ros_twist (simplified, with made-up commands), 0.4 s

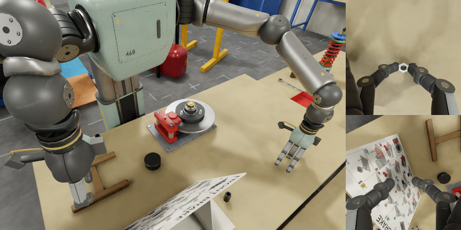R 413 -357 312, 0 -1 -100, -91 42 0, 28, tips 0 -24 144, 23 103 129, 0 22 146, -23 102 129. L 637 352 24, -1 1 -100, -8 100 1, 11, tips 0 16 144, 23 -94 137, 0 -13 146, -23 -94 137. Base. Camera 686 -373 707, -54 50 -67, 67 74 1

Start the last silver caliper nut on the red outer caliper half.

right_twist: {linear: {x: 0.000, y: 0.000, z: 0.000}, angular: {x: 0.00, y: 0.00, z: 0.00}}
right_gripper: {position: 0.028}
right_thumb: {thumb_x: 0.000, thumb_y: 0.000, thumb_z: 0.000}
right_index: {index_x: 0.000, index_y: 0.000, index_z: 0.000}
right_middle: {middle_x: 0.000, middle_y: 0.000, middle_z: 0.000}
right_ring: {ring_x: 0.000, ring_y: 0.000, ring_z: 0.000}
left_twist: {linear: {x: -0.067, y: -0.061, z: 0.072}, angular: {x: 0.02, y: -0.01, z: 0.02}}
left_gripper: {position: 0.000}
left_thumb: {thumb_x: 0.000, thumb_y: 0.000, thumb_z: 0.000}
left_index: {index_x: 0.000, index_y: 0.013, index_z: 0.008}
left_middle: {middle_x: 0.000, middle_y: 0.000, middle_z: 0.000}
left_ring: {ring_x: 0.000, ring_y: 0.012, ring_z: 0.006}
cmd_vel: {linear: {x: 0.000, y: 0.000}, angular: {z: 0.000}}
